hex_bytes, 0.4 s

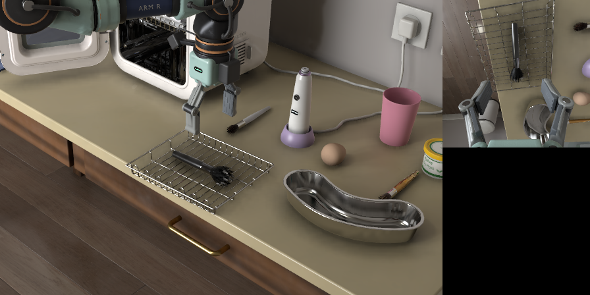R 8 652 1115, 0 100 0, 69 0 73, 80. Camera 778, 2 54 84, 100 -4 0

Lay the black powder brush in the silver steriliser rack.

done
